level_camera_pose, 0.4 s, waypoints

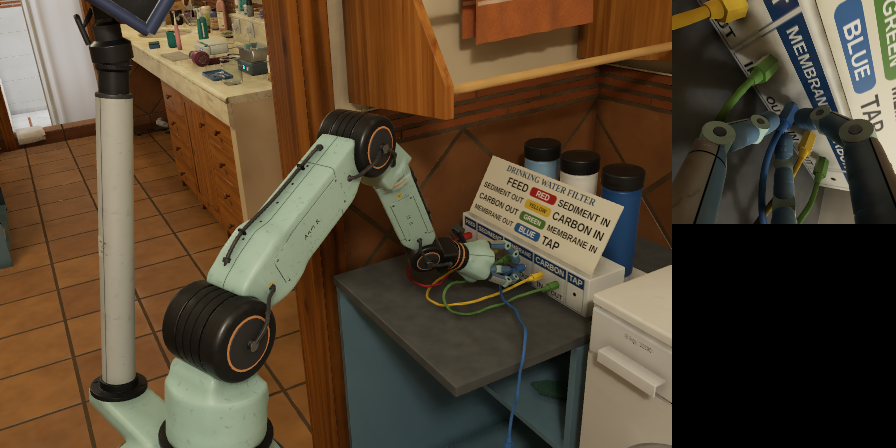R 334 720 1306, 81 45 37, 57 -50 -65, 16, tips 0 -14 147, 17 10 147, -13 7 147. Base. Camera 1487, -3 41 91, 100 7 0
R583680576581545537557450435016t500500500i500500500m500500500 B500500500

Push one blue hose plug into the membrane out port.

R584680576581544537557450435000t500512497m513493497
